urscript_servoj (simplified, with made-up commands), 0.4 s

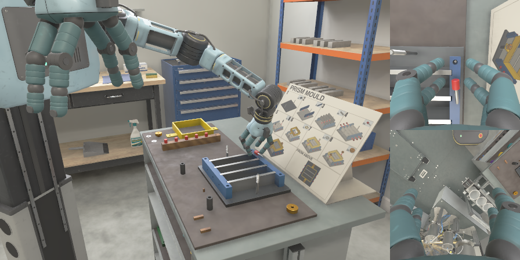R joints -43 132 60 104 -59 90 138, 429 -195 456, 0 0 -100, 0 100 0, 112, tips 19 -66 131, 19 66 131, -19 66 131, -19 -66 131. L joints 63 53 -92 58 -104 78 57, 441 499 78, -25 23 -94, 70 72 -1, 32, tips 18 24 131, 19 -24 131, -19 -24 131, -19 24 131. Torso joints 890. Base. Camera 709 -457 539, -44 82 -37, 89 46 -3
right: servoj([-0.7524, 2.3120, 1.0413, 1.8182, -1.0278, 1.5625, 2.4146])
right: rq_move(0)
right: set_thumb([0.019, -0.066, 0.131])
right: set_index([0.019, 0.066, 0.131])
right: set_middle([-0.019, 0.066, 0.131])
right: set_ring([-0.019, -0.066, 0.131])
left: servoj([1.0976, 0.9189, -1.6069, 1.0156, -1.8223, 1.3651, 0.9862])
left: rq_move(182)
left: set_thumb([0.018, 0.024, 0.131])
left: set_index([0.019, -0.024, 0.131])
left: set_middle([-0.019, -0.024, 0.131])
left: set_ring([-0.019, 0.024, 0.131])
set_torso([0.890])
set_base([0.000, 0.000, 0.0000])

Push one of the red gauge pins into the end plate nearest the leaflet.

left: rq_move(190)
left: set_thumb([0.018, 0.022, 0.131])
left: set_index([0.019, -0.022, 0.131])
left: set_middle([-0.019, -0.004, 0.126])
left: set_ring([-0.019, 0.002, 0.125])
